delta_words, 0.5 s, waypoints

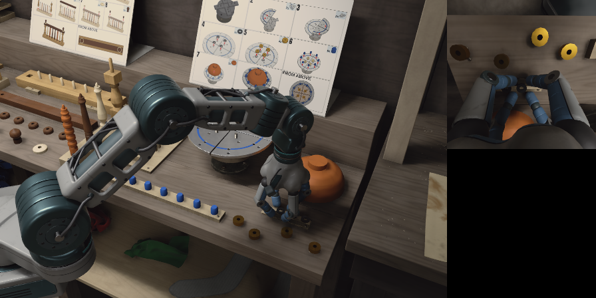R 140 763 784, 0 100 0, -31 0 95, 31, tips 0 -25 157, 25 0 157, 0 25 157, -25 0 157. Base. Camera 786, 0 60 80, 100 0 0

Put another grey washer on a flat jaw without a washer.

R right 0 tipaway 0 close 17t500508500i493500500m500492500r507500500 B500500500
